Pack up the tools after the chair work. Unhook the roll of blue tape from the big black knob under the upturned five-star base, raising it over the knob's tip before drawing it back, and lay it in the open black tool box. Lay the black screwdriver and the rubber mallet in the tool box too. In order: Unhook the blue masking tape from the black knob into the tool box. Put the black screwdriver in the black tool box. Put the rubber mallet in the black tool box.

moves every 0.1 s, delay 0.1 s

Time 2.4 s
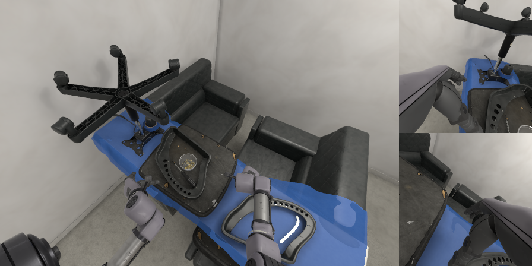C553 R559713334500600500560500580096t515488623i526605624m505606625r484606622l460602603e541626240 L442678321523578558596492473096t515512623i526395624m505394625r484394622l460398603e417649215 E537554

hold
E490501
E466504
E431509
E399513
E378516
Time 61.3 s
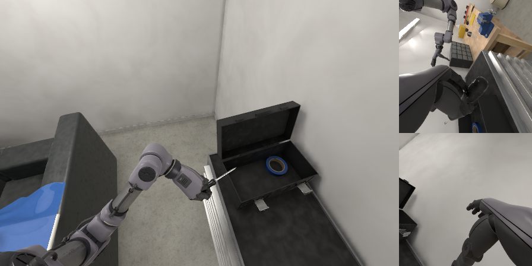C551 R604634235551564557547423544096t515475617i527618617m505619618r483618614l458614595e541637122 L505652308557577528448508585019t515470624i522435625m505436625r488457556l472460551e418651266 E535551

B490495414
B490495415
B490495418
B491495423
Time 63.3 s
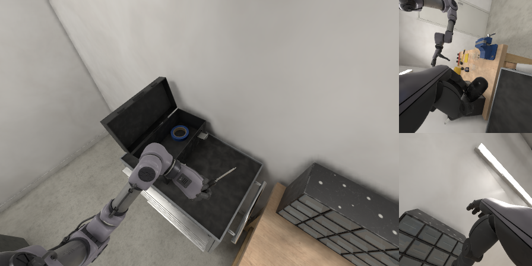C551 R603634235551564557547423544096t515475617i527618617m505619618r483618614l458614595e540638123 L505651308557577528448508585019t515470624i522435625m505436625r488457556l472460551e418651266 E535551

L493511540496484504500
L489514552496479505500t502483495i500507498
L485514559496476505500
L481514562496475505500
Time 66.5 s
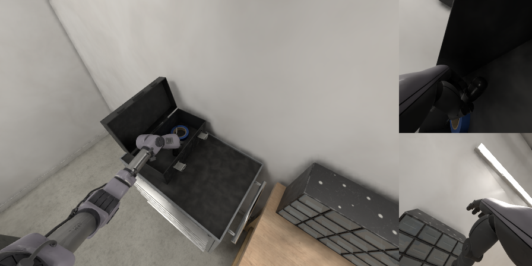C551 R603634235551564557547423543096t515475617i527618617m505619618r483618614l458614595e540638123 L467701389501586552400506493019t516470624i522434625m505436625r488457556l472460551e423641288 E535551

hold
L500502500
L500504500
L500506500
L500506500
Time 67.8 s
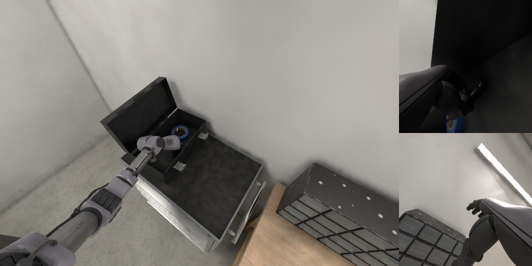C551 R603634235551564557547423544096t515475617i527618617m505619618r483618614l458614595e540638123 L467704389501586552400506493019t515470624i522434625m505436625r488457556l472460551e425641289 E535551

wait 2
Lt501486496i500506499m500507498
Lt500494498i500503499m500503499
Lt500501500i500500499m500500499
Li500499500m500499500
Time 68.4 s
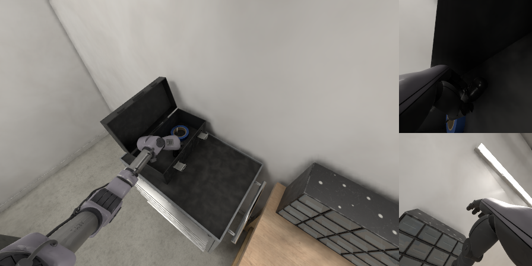C551 R603634235551564557547423544096t515475617i527618617m505619618r483618614l458614595e540638123 L467704389501586552400506493020t515470624i522434625m505435625r488457556l472460551e425641289 E535551

Lm500499500
Lt500501500i500499500m500499500
Lt500502500i500498500m500498500
Lt500507500i501494500m500494500r500501502l500501502
Lt500510500i501491500m500491500r500501505l500501504
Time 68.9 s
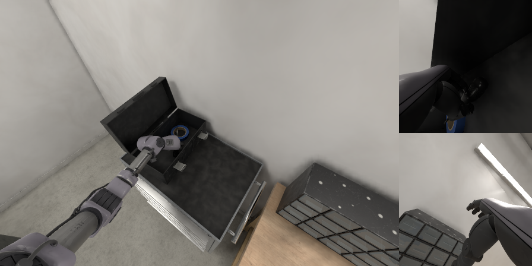C551 R603634235551564557547423544096t515475617i527618617m505619618r483618614l458614595e540638123 L467704389501586551400506493024t515472624i522433625m505433625r488457556l472460551e425641289 E535551

Lm500492500r500501505l501502506
Lr500501505l500502505
Li500499500r500501505l500501504
Lr500501504l500500503
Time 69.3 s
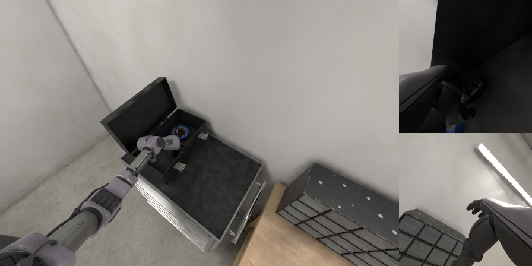C551 R603634235551564557547423544096t515475617i527618617m505619618r483618614l458614595e540638123 L467704389501586551400506493042t515482624i523424625m505424625r488458561l473462556e425641289 E535551

L500497500r500501503
L500493500
L500485499
L500478499
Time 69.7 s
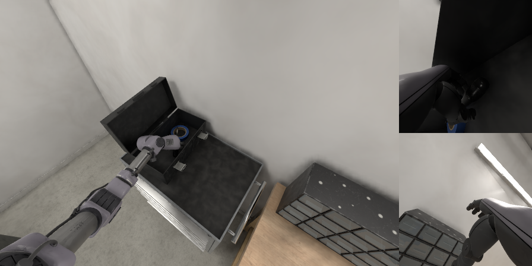C551 R603634235551564557547423543096t515475617i527618617m505619618r483618614l458614595e540638123 L467703389501586551400506493043t515482624i523424625m505424625r489460565l473462559e424641289 E535551

L499471499
L499466499
L500463498
L500460498
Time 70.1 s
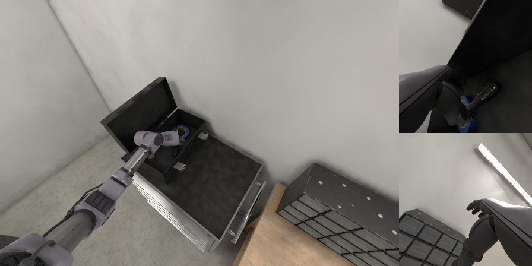C551 R603634235551564557547423544096t515475617i527618617m505619618r483618614l458614595e540638123 L467692388501586551400506493043t515482624i523424625m505424625r489460566l473462559e419641287 E535551

L501457497
L502455495
L509459489499502497500
L517469483497504495500
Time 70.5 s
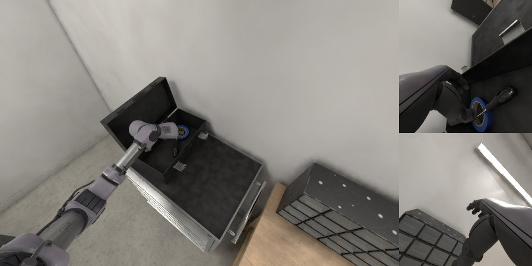C551 R603634235551564557547423544096t515475617i527618617m505619618r483618614l458614595e540638123 L467674387501586552400506493043t515482624i523424625m505424625r489460566l473462559e412638288 E535551

L528480474495506492500
L539489465494507489500
L545494458492509487500
L545495455492510487500
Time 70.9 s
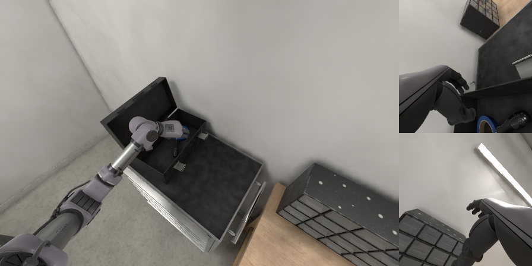C551 R603634236551564557547423543096t515475617i527618617m505619618r483618614l458614595e540638123 L479665376514588546401516499043t515482624i523424625m505424625r489460566l473462559e410638286 E535551

L543492454492510486500
L541490452492510486500
L538487451492510486500
L536484451491510486500
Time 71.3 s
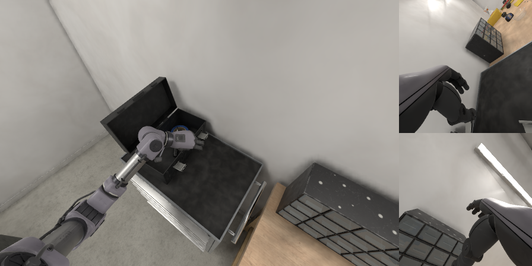C551 R603634235551564557547423544096t515475617i527618617m505619618r483618614l458614595e540638123 L497662357536587533407534510043t515482624i523424625m505424625r489460566l473462559e414644280 E535551

L533482450491511486500
L531479449492511486500
L529475447492511486500
L526473447491511486500
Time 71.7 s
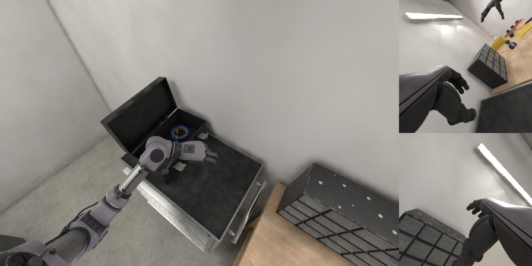C551 R603634235551564557547423543096t515475617i527618617m505619618r483618614l458614595e540638123 L512654335556581517417553518043t515482624i523424625m505424625r489460566l473462559e417648273 E535551

L521472449492511486500
L517472452493510487500
L513475460494509489500
L509481471495507491500
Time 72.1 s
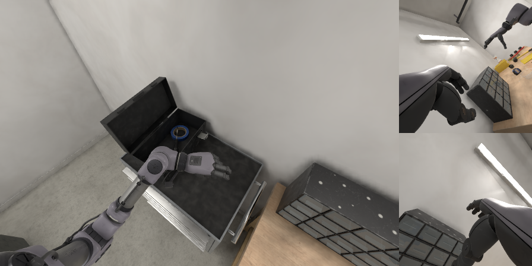C551 R603634235551564557547423543096t515475617i527618617m505619618r483618614l458614595e540638123 L521642314571570500431569522043t515482624i523424625m505424625r489460566l473462559e421652265 E535551

L504490485497504495500
hold
hold
hold
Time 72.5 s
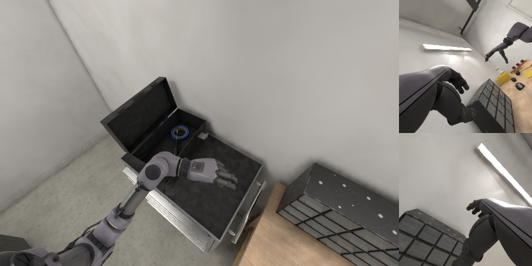C551 R603634235551564557547423544096t515475617i527618617m505619618r483618614l458614595e540638123 L524637305576564492439576523043t515482624i523424625m505424625r489460566l473462559e422653262 E535551

hold
hold
E491501
E470502
E441503
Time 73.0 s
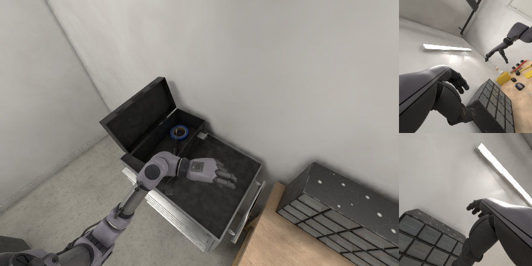C551 R603634237551564558547423544096t515475617i527618617m505619618r483618614l458614595e542638123 L523637306576564493438576522043t515482624i523424625m505424625r489460566l473462559e422653261 E534552

E410505
E381506
E358507
E341508
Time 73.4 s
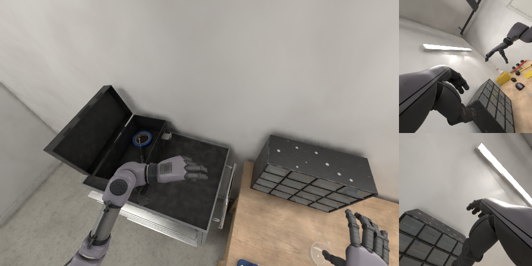C552 R598634267531564570531423556096t515475617i527618617m505619618r483618614l458614595e572637140 L501637309575564516435576503043t515482624i523424625m505424625r489460566l473462559e417653236 E517553

E331509
E329509
E334509
E347508
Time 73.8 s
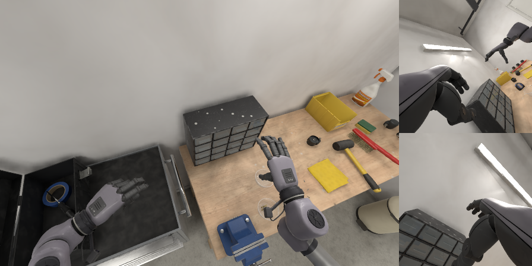C554 R548633325474564572484423562096t515475617i527618617m505619618r483618614l458614595e617637216 L448636288543564563451576457043t515482624i523424625m505424625r489460566l473462559e439652177 E473555

E369507
E396506
E428504
hold
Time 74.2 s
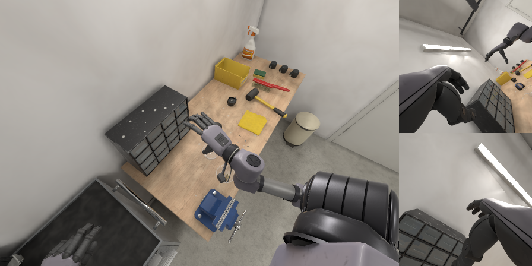C556 R494633336440564548454423545096t515475617i527618617m505619618r483618614l458614595e610636279 L428635253504564576480576438043t515482624i523424625m505424625r489460566l473462559e477651153 E442556

hold
hold
hold
hold
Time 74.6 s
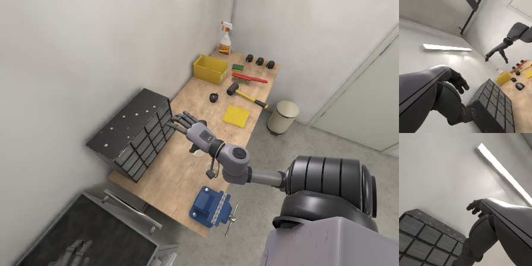C556 R484633335436564542450423540096t515475617i527618617m505619618r483618614l458614595e605636289 L427635246497564577486576436043t515482624i523424625m505424625r489460566l473462559e485651151 E437557

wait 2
B500499500
B501493500
L500500501 B502483500
B504472500
B506463500
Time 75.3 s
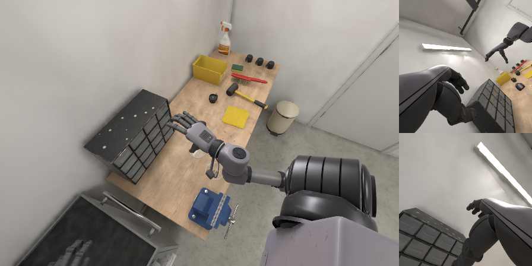C556 R484633335436564542450423540096t515475617i527618617m505619618r483618614l458614595e605636288 L427635246497564577486576436043t515482624i523424625m505424625r489460566l473462559e484651150 E437557

B507454500
B508446500
B508440500
B509436500
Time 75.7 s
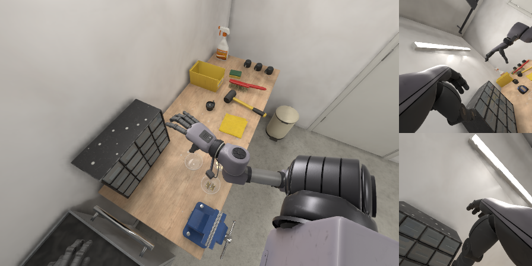C556 R484633335436564543450423540096t515475617i527618617m505619618r483618614l458614595e604636286 L427635246497564577486576436043t515482624i523424625m505424625r489460566l473462559e484652149 E437557

B510430500
B510428500
B510428500
B510429500
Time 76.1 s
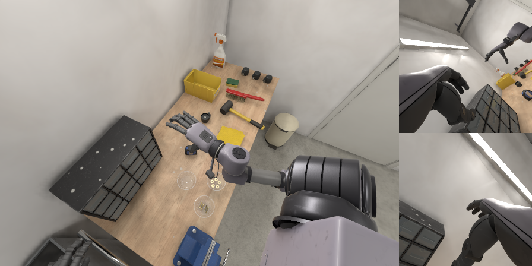C556 R484633335436564542450423540096t515475617i527618617m505619618r483618614l458614595e604636285 L427635246497564577486576436043t515482624i523424625m505424625r489460566l473462559e484652148 E437557

B510431500
B509437500
B508443500
B507450500
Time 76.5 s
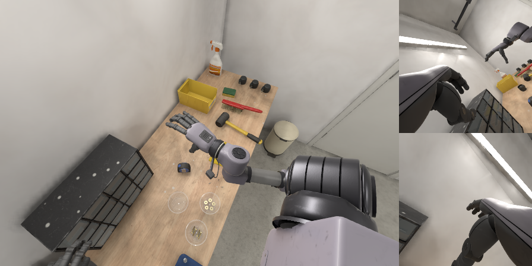C556 R484633335436564542450423540096t515475617i527618617m505619618r483618614l458614595e604636286 L427635246497564577486576436043t515482624i523424625m505424625r489460566l473462559e484652149 E437557

B506457500
B505466500
B504476500
B502486500
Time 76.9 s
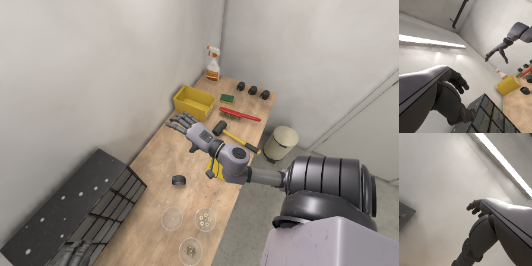C556 R484633335436564542450423540096t515475617i527618617m505619618r483618614l458614595e605636288 L427635246497564577486576436043t515482624i523424625m505424625r489460566l473462559e484652150 E437557

hold
hold
hold
hold
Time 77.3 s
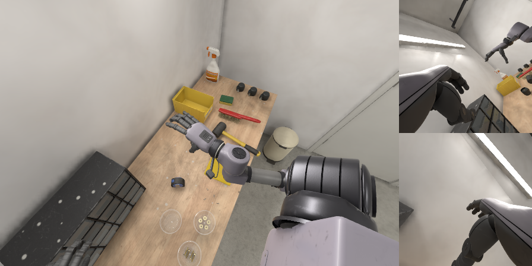C556 R484633335436564542450423540096t515475617i527618617m505619618r483618614l458614595e605636289 L427635246497564576486576436043t515482624i523424625m505424625r489460566l473462559e485652152 E437557

hold
hold
Rt500502501i500498502m500499501r500495502l500499501
Rt500506503i499493505m500495503r503469504l504484509
Rt500510505i499490507m500491506r506432484l511450509
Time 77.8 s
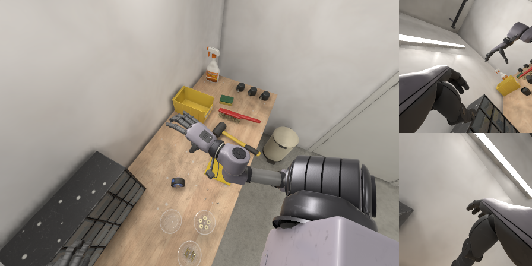C556 R484633335436564542450423540096t515475617i527618617m505619618r483617614l458614595e605636289 L427635246497564577486576436043t515482624i523424625m505424625r489460566l473462559e485652152 E437557

Rt500511505i499489506m500489506r505431460l515428484
Ri499493503r503456452l511442458
Rr501485469
Rr500497489l500496476
